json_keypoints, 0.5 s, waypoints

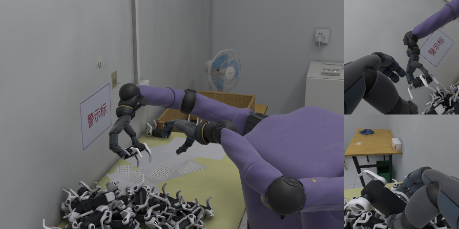R 554 -361 1043, -16 50 -85, 98 18 -9, 39, tips 16 10 106, 26 65 107, 7 65 107. L 475 -196 1114, 37 -54 -76, -24 73 -64, 51, tips 17 -7 106, 26 -74 107, 7 -74 107. Camera 1238 1220 1778, -44 -83 -34, -88 48 -1
{"right": {"points": [573.5, -421.5, 1145.0, 524.8, -366.4, 1045.7, 582.9, -356.1, 1040.6], "thumb": [16.4, 9.9, 105.5], "index": [26.3, 64.7, 106.5], "middle": [7.2, 64.8, 106.5]}, "left": {"points": [430.5, -131.8, 1205.3, 466.6, -170.2, 1091.7, 483.5, -222.5, 1137.1], "thumb": [16.8, -6.9, 105.8], "index": [26.3, -73.8, 106.5], "middle": [7.2, -73.8, 106.5]}}

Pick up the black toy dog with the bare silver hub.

{"right": {"points": [542.1, -400.9, 1147.7, 498.7, -335.1, 1054.6, 540.6, -320.5, 1055.9], "thumb": [16.5, 28.9, 102.6], "index": [26.3, 51.2, 102.6], "middle": [7.2, 56.6, 104.6]}, "left": {"points": [448.9, -164.2, 1207.2, 475.8, -223.5, 1100.3, 487.0, -270.3, 1152.8], "thumb": [16.9, -6.6, 105.8], "index": [26.3, -74.3, 106.8], "middle": [7.2, -74.3, 106.8]}}
